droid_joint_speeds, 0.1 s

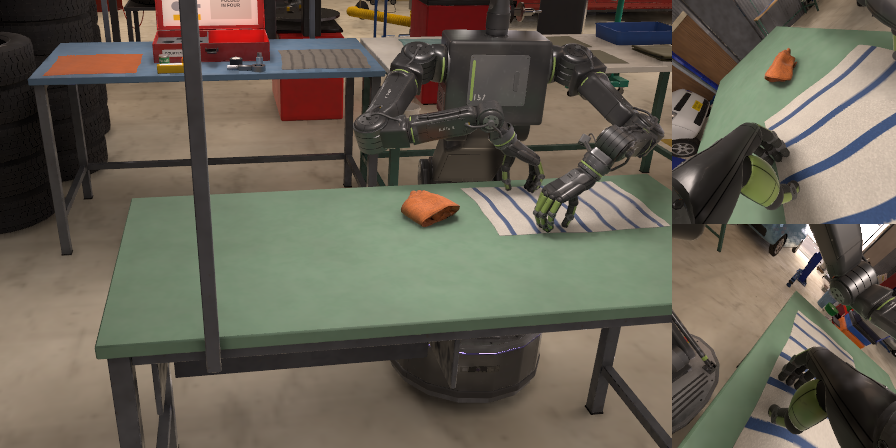R joints 64 28 -72 117 81 -68 -17, 331 29 815, 1 0 -100, -15 99 0, 36, tips 15 21 124, 21 72 125, 4 73 125, -13 73 122, -27 75 109. L joints 66 23 -56 70 86 -76 -45, 556 59 815, 0 0 -100, -13 99 0, 36, tips 15 -21 124, 21 -72 125, 4 -72 125, -13 -73 122, -28 -75 109. Torso joints 307. Base. Camera 2077 -471 1529, -90 1 -43, 1 100 1

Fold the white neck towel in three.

[0.02, 0.00, 0.02, 0.01, 0.02, -0.02, 0.01, 0.72, 0.000, 0.000, 0.000, 0.000, 0.000, 0.000, 0.000, 0.000, 0.000, 0.000, 0.000, 0.000, 0.000, 0.000, 0.000, 0.01, -0.03, 0.00, -0.06, 0.00, 0.00, -0.03, 0.71, 0.000, 0.000, 0.000, 0.000, 0.000, 0.000, 0.000, 0.000, 0.000, 0.000, 0.000, 0.000, 0.000, 0.000, 0.000, 0.000, 0.000, 0.000, 0.00]
